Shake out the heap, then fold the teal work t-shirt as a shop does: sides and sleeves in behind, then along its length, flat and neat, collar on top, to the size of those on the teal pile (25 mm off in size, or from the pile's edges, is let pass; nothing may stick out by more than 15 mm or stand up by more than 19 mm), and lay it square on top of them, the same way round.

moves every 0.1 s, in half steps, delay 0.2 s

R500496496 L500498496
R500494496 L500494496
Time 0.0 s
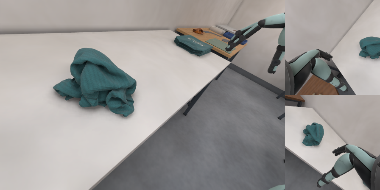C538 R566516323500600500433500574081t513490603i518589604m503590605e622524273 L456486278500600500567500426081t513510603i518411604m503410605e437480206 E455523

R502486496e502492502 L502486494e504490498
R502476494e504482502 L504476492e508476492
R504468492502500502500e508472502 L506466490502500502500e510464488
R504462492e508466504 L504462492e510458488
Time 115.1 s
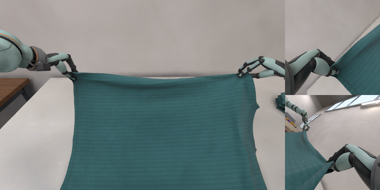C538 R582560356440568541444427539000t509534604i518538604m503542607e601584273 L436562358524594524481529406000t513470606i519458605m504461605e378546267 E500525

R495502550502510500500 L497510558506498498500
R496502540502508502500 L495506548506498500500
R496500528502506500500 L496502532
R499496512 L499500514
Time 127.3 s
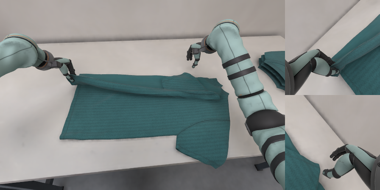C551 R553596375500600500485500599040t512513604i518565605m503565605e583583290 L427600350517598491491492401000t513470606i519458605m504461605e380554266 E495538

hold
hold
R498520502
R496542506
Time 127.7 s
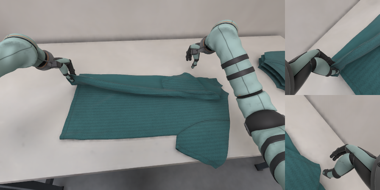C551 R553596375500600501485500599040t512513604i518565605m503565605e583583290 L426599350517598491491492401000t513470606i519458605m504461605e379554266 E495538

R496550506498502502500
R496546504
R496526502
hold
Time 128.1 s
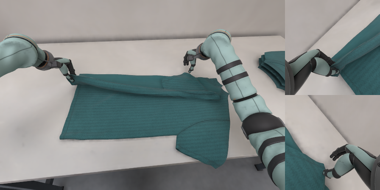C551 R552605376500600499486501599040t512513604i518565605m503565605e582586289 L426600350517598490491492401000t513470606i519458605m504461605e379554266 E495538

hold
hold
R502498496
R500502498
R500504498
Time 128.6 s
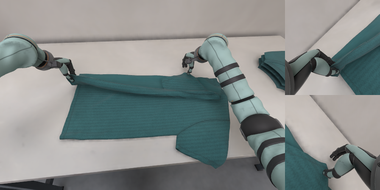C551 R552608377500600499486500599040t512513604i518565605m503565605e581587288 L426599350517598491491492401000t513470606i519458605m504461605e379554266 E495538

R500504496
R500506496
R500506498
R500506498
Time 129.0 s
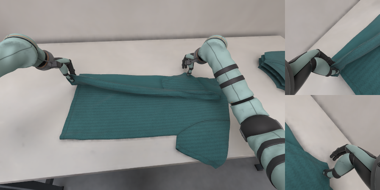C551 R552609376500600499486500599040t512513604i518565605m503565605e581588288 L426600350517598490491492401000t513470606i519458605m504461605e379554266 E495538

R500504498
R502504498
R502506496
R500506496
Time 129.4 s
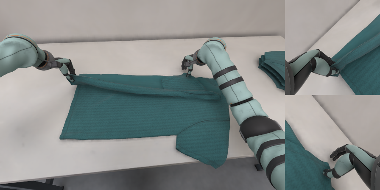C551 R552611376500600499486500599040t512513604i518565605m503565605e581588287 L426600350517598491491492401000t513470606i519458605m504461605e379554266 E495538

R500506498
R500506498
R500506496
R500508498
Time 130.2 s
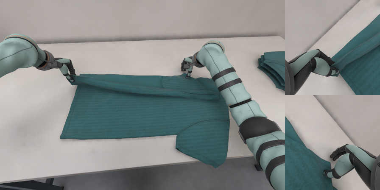C551 R552613377500600499486501599039t512514604i518565605m503565605e581589288 L426600350517598491491492401000t513470606i519458605m504461605e380554267 E495538

Rt501500500
hold
hold
hold
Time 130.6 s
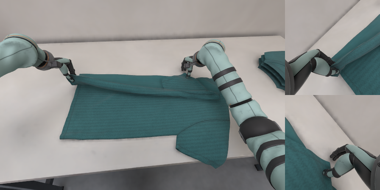C551 R552613377500600499486501599040t513513605i518565605m503565605e581589287 L426600350517598491491492401000t513470606i519458605m504461605e379554266 E495538

R500500498
R500502498
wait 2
R500504498t501503500i500499500
Rt501512498i500493499m500496499
Rt500503500i500498500m500499500
Rt501513498i500492499m500495499
Rt500500501i500500501m500499501
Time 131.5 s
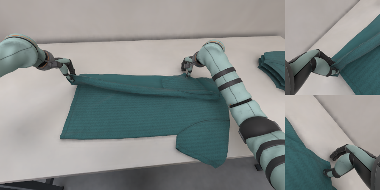C551 R552613377500600499486501599034t513517604i518562605m503564605e581589288 L426600350517598491491492401000t513470606i519458605m504461605e380554267 E495538

Rt500504500i500498500m500499500
Rt501512497i500492498m500496499
Rt500498500i500501500m500499500
Rt500497501i500502501
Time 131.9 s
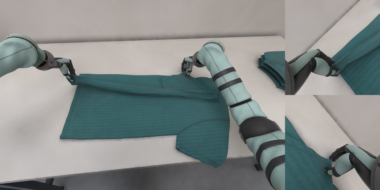C551 R552613377500600499486501599025t513522604i518558605m503561605e581589287 L426600350517598491491492401000t513470606i519458605m504461605e380554267 E495538

Rt500503500i500498500m500499500
R502502496t501514497i500489497m500495499
Rt502519493i500485495m500493498
Rt503523491i499484495m500491498
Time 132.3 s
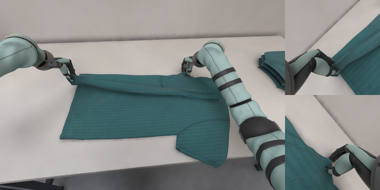C551 R552614377500600499486501599017t513527603i518554604m503559604e581589287 L427600350517598491491492401000t513470606i519458605m504461605e380554266 E495538

R500500498t502515494i499490497
R500500498t501508498i499494499
R500502498t501504499i500495499m500499500
Rt500501500i500497500m500500501
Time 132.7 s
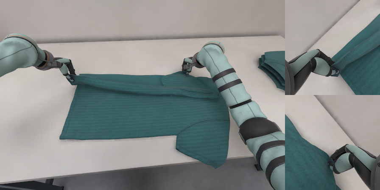C551 R552614376500600499486500599000t513537600i517548603m503551603e581589287 L426599350517598491491492401000t513470606i519458605m504461605e379554266 E495538

R500504498t500498501i500498500
Rt500496502i500500501m500501501
Rt500495502m500501501
Ri501502501
Rt500494502i501503501
R500504498t500493502i501504501m500502501
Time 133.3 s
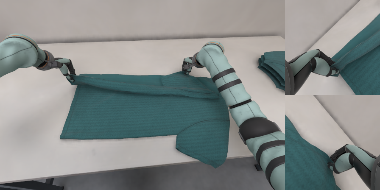C551 R552614377499600500486500599003t513534602i518548604m503552604e581589287 L426600350517598491491492401000t513470606i519458605m504461605e380554267 E495538

Rt500499501i500499500m500500501
Rt501506498i500495498m500498499
Rt502511496i499491497m500496499
R502504496t503518491i499487494m501493497
Rt503519491i499487494
Ri499486494m500495498
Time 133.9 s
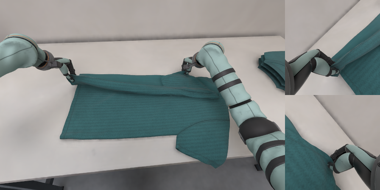C551 R552614377500600500486500599000t513537601i517546604m503549603e581589287 L426600350517598491491492401000t513470606i519458605m504461605e380554267 E495538

Rt503519491m500496499
Rt503519490i499485493m500495498
Ri501484493
Rt504520490m500494498
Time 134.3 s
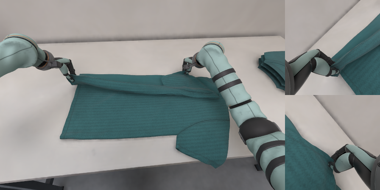C551 R552614377499600500486500599000t512538601i517546604m504547603e581589287 L427600350517598491491492401000t513470606i519458605m504461605e380554267 E495538

R500502498
hold
Ri498485493
R502504498
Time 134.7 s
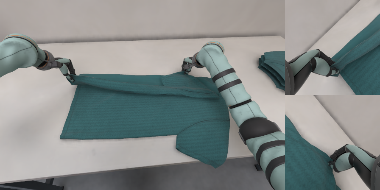C551 R552614377499600500486500599000t512539601i518545604m503546603e581589287 L427600350517598491491492401000t513470606i519458605m504461605e380554267 E495538

Ri498484493m501494498
Rt503520489
hold
Rt503521489
Ri498484492
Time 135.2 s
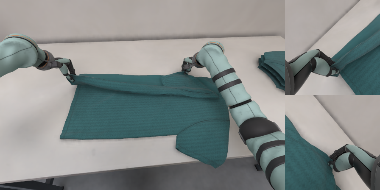C551 R552614377499600500486500599000t513539602i519544604m503545603e581589287 L426600350517598491491492401000t513470606i519458605m504461605e380554267 E495538

Rm500495497
Rm500494497
R502500500
R502492500
R502482502t504521488
R500468506
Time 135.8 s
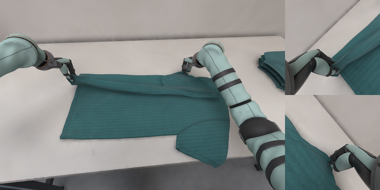C551 R552614377500600499486500599000t512539602i518544604m503545603e581589287 L426600350517598491491492401000t513470606i519458605m504461605e380554267 E495538

R500460506
R500460506
R500464506
R500472504
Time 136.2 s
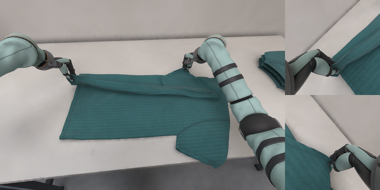C551 R552609378500600499486500599000t512539602i518544604m503545603e580586289 L426599350517598491491492401000t513470606i519458605m504461605e379554266 E495538

R500482500
hold
hold
hold
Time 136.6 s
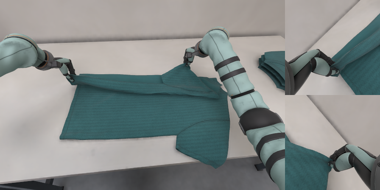C551 R552603379500600499486500599000t512539602i518544604m503545603e580583291 L426599350517598491491492401000t513470606i519458605m504461605e379554266 E495538

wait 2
R500484500502500500500 L500486504
R500470504506500500500 L499474510502500500500
R498458506508500500500 L499466516504500500500
R497448510510500503500 L499460522506498500500
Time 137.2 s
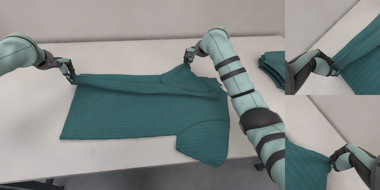C551 R552602379500600500486500599000t512539602i518544604m503545603e580583291 L426599350517598490491492401000t513470606i519458605m504461605e380554266 E495538

R497446512510500503500 L497460526506498500500
R497448512510500501500 L496462530506500500500
R495450516512500501500 L498470532506500500500
R497452516512500503500 L496476534
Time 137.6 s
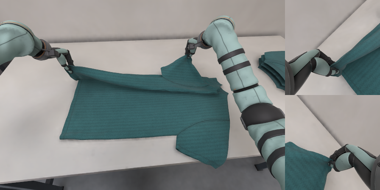C551 R551592382499600507486493599000t512539602i518544604m503545603e579580293 L426591356517598494492495400000t513470606i519458605m504461605e382551269 E495538

R497454518512500503500 L496484534506498500500
R497458518512500503500 L498490536508498500500
R495456518512500503500 L498496538510498501500
R497456520514500503500 L496500542512498501500
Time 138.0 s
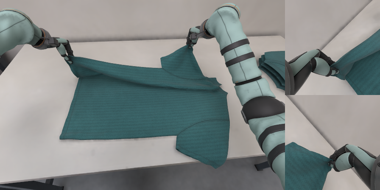C551 R550581387498599516486483598000t512539602i518544604m503545603e578574296 L426586365518598498492500400000t513470606i519458605m504461605e387551275 E495538

R497456524516500503500 L494506544514498501500
R497460526516500503500 L496510546514498501500
R495466526516500503500 L495512548514498501500
R495472528516500503500 L497512548514498501500
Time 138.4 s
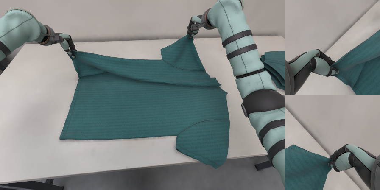C551 R550572393496596527486473595000t512539602i518544604m503545603e576569298 L425588375518598506494508401000t513470606i519458605m504461605e393554279 E495538

R494482530518500503500 L498516544514496501500
R494490532520500505500 L496518540514496499500
R494496534522500505500 L496524538514498499500
R494502534522500503500 L498528534512498501500
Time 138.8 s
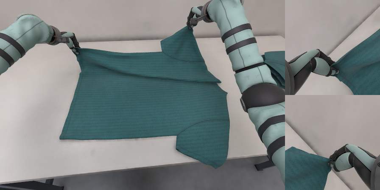C551 R549567401495592538486461591000t512539602i518544604m503545603e574567299 L425591386518597516495517402000t513470606i519458605m504461605e402557284 E495538

R496504530518500503500 L499526524510498503500
R497504522514500503500 L499520514508498500500
R498500508 L500508504506498500500
R498498498
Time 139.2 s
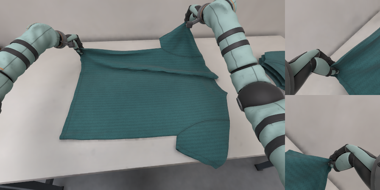C551 R548568409493586550487449585000t512539602i518544604m503545603e572567300 L424597394519595523496524403000t513470606i519458605m504461605e410560288 E495538

L500496494
hold
hold
hold
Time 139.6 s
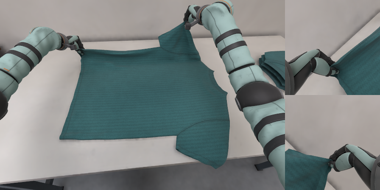C551 R547568410493585552487447584000t512539602i518544604m503545603e572567300 L424598395519595525497526403000t513470606i519458605m504461605e411560288 E495538

hold
L503496490
R500496494 L503494488
hold
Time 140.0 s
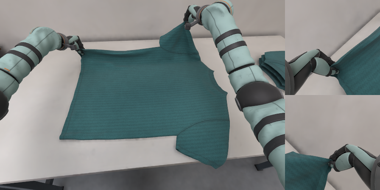C551 R547569410493585552487447584000t512539602i518544604m503545603e572567300 L424598395519595525497526403000t513470606i519458605m504461605e410560288 E495538

hold
L502496494
hold
hold
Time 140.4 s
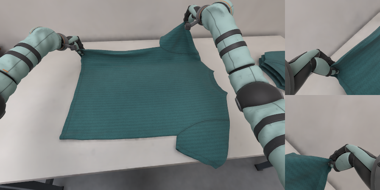C551 R548569410493585552487447584000t512539602i518544604m503545603e572567300 L424598394519595525497526403000t513470606i519458605m504461605e409560287 E495538

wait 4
R503492484 L503490488
R504486470 L503486480504500500500
R504484458498500500500 L504482470506500500500
R507484448 L504480464506498498500
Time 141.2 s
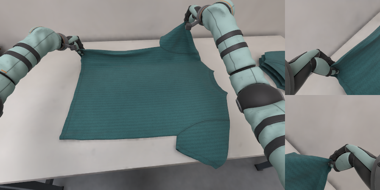C551 R548567407493585552487447584000t512539602i518544604m503545603e574570298 L425597393518595526497527404000t513470606i519458605m504461605e406561285 E495538

R507484444498500502500 L506482462506498498500e459498474
R505490444496500502500 L508486464508500498500
R507494446496500500500 L506490468508500500500
R507498446 L504496470506500500500
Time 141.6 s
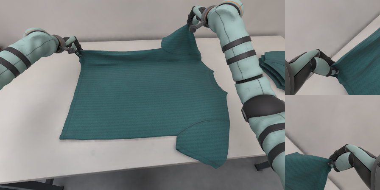C551 R548565396492586551488449585000t512539602i518544604m503545603e580576295 L425594386519593531498532405000t513470606i519458605m504461605e395561279 E495538

R507502444 L503498472506500500500
R507506444 L505500472508500500500
R505512444i498483492 L505502472508498500500
R505516444 L505502474508498502500
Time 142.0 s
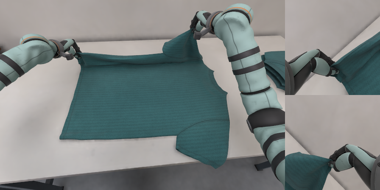C551 R549566386493586550488449585000t512539602i518544604m503545603e584581290 L426594381518592536499537407000t513470606i519458605m504461605e390562275 E495538

R507518446 L505502476508500502500
R507518448t504521488 L503504478506500502500
R507520450i498483491 L503506478506500502500
R507522452 L503506480508500500500
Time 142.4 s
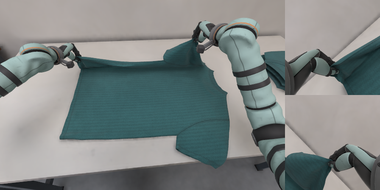C551 R550571373492586550488449585000t512539602i518544605m503545603e589590282 L426595376516589542499543410000t513470606i519458605m504461605e385567270 E495538

R504526454 L503506482510498501500e495516486
R504530456502500500500 L503508482508498502500e497516488
R504534458 L503510482508500502500
R504538460 L503510484508500502500
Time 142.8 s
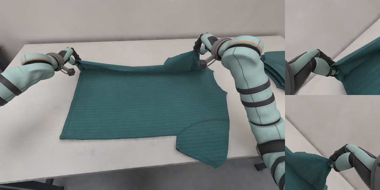C551 R551576364493586551488449585000t512539602i518544605m503545603e592594276 L426597373515587547500548412000t513470606i519458605m504461605e384570267 E495538

R504540462502500500500 L503510484508498502500
R506542464 L503512486508498502500
R506542466502500502500 L503512486508500500500
R504542470502500502500 L503512488510500501500
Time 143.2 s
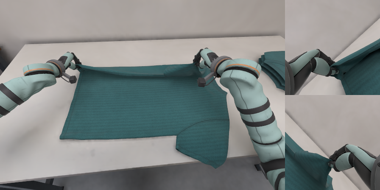C551 R551586355493585552488447584000t512539602i518544605m503545603e595603264 L427601370513584553499553415000t513470606i519458605m504461605e383576262 E495538

R501544474504500500500 L503514490510500503500
R501546476504500500500 L501514490510498503500
R503550478504500500500 L503514490510498501500
R503548480504500500500 L500514492510500501500
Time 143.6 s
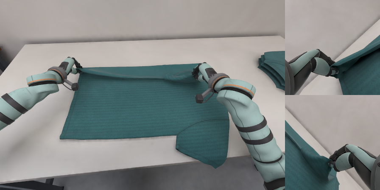C551 R551597349492583555488445583000t512539602i518544605m503545603e595609253 L427604368512580559499559419000t513470606i519458605m504461605e384583259 E495538

R503540486504498500500 L500512494508500500500
R501528490 L500508494
R500512494502500502500 L502502496
R500502498 L500500498502500502500
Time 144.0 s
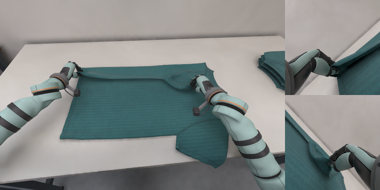C551 R552606346491582557488443581000t512539602i518544605m503545603e595612245 L427607367512577563500563423000t513470606i519459605m504461605e386588256 E495538

hold
L500496498
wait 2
L500498500
R502496500 L500498502
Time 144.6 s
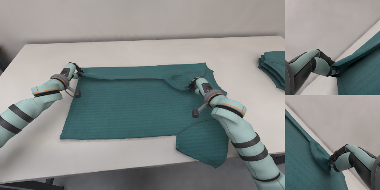C551 R552607346491582557488442581000t512539602i518544605m503545603e595613244 L427607367512577563499564423000t513470606i519459605m504461605e386589256 E495538

hold
hold
hold
Re514488509
Re543464520
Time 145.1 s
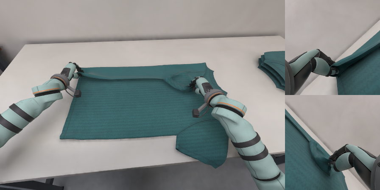C551 R552607346491582557488442581000t512539602i518544605m503545603e595612244 L427607367512577563499564423000t513470606i519459605m504461605e386589256 E495538

Re563444529
R500498498e564434533
Re556428535
Re548424537
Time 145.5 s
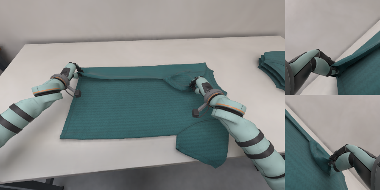C551 R552607346491582557488442581000t512539602i518544605m503545603e607602248 L427607367512577563499564423000t513470606i519459605m504461605e386589256 E495538

Re540426536 L500496498
hold
Re505482510
hold
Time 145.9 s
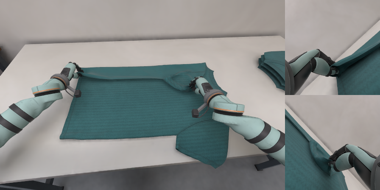C551 R552607346491581557488442581000t512539602i518544605m503545603e615589254 L427607367512577563499564423000t513470606i519459605m504461605e386589256 E495538

hold
hold
hold
R502494492
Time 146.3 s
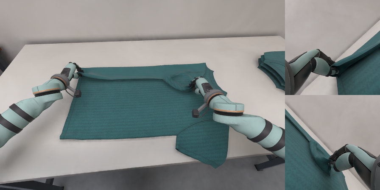C551 R552607346491582557488442581000t512539602i518544605m503545603e616588254 L427607367512577563499564423000t513470606i519459605m504461605e386589256 E495538

R503490484504500500500
R505490478506500500500
R505494474508500500500
R507500474508500500500
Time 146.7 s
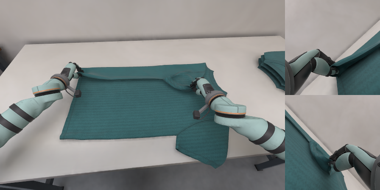C551 R552606344491581558488441580000t512539602i518544605m503545603e616588253 L427607367512577563499564423000t513470606i519459605m504461605e386589256 E495538

R505506476506500500500
R505510480504500500500
R503508484504500500500
hold
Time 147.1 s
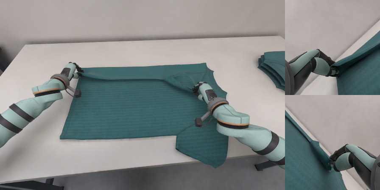C551 R553607339491578563488437577000t512539602i518544605m503545603e617590246 L427607367512577563499564423000t513470606i519459605m504461605e386589256 E495538

R500500496
hold
hold
hold
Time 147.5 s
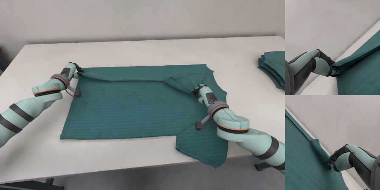C551 R553608338491577563488436576000t512539602i518544605m503545603e617591244 L427607367512577563499564423000t513470606i519459605m504461605e386589256 E495538

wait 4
R500496498
Lt504467483i496522488
Rt503514493i499489494m501497499 Lt502474488i497515492m500504496
Rt501498500i500502499m501505501 Lt501492496i499498500m499492500
Rt500485503i500511501m501511502 Lt500506499i500487500m499482502
Rt500482503i498513501m500511502 Lt500509499i500485501m499485501
Rt500481502i498512501m500509501 Lt500512500i499484500m500487500
Rt500492500i499505500m500503500 Lt500506500i499493499m500496499
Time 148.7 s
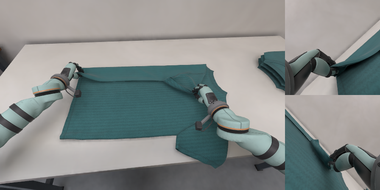C551 R553608338491577563488436576000t512536602i519547605m504549604e617591244 L427607367512577563499564423002t513469604i518455606m504454605e386589256 E495538

Rt500498500 Li499499499
hold
hold
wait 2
R503496488 L499496486
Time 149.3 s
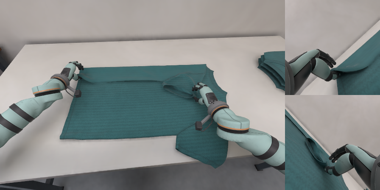C551 R553608338491577563488436576023t513522605i517557605m504557605e617591244 L427607367512577563499564423023t513478604i517443605m503443605e386589256 E495538

R503496476 L497496472
R506496466 L494498458
R508496462t500497500i500502500m500502500e513490479 L493496450t500503500i500497500m500497500
R510488466494500500500t500496500i500504500m500504500 L489490449492498500500i500496500m500496500e469478472
